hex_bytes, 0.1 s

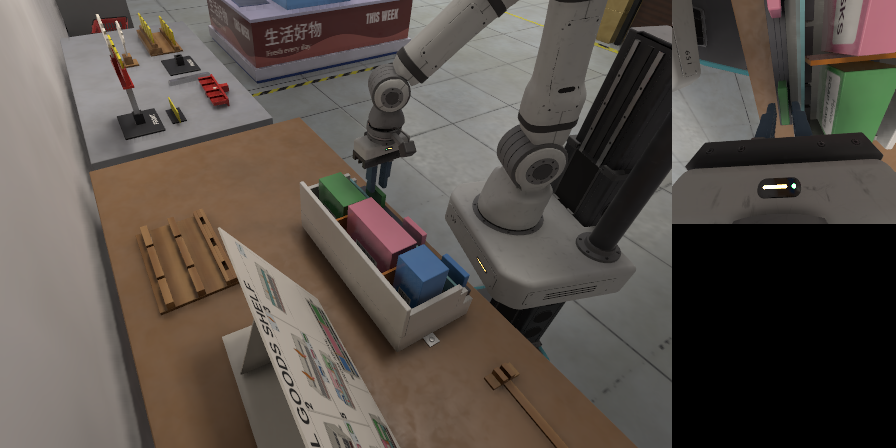R 103 551 712, -1 100 1, -86 0 -50, 22. Base. Camera 665, 1 69 72, 100 -2 0

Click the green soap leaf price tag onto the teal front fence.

8007D4730800800800C66800800800
